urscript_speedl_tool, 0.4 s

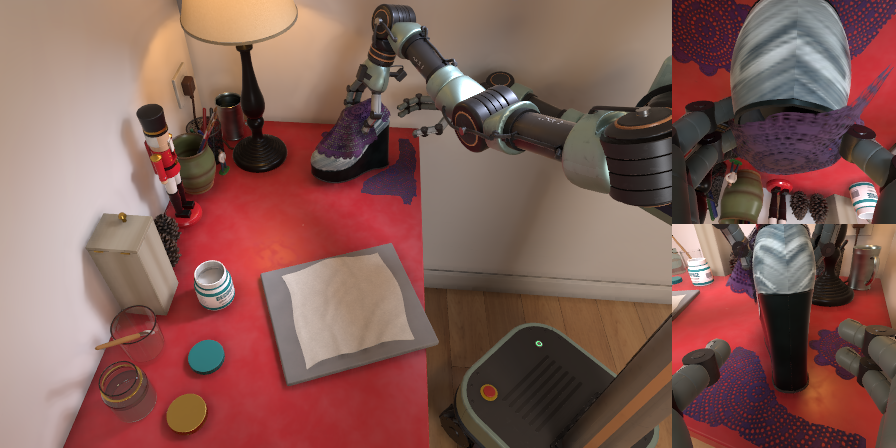R 182 769 1035, -94 19 -27, -28 0 96, 80, tips 0 -49 145, 12 48 147, -12 48 147. L 52 730 997, -28 95 -10, 37 1 -93, 61, tips 0 41 145, 12 -38 146, -12 -35 146. Camera 889, 0 74 67, 100 0 0

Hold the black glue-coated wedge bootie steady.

speedl(in_tool([-0.011, 0.013, 0.063, 0.14, -0.14, -0.02]), a=5) # right
rq_move(93) # right
set_thumb([0.000, 0.000, 0.000]) # right
set_index([0.000, 0.000, 0.000]) # right
set_middle([0.000, 0.000, 0.000]) # right
speedl(in_tool([-0.002, -0.002, -0.002, 0.00, 0.00, 0.00]), a=5) # left
rq_move(159) # left
set_thumb([0.000, 0.067, 0.020]) # left
set_index([0.000, -0.061, 0.014]) # left
set_middle([0.000, -0.064, 0.016]) # left
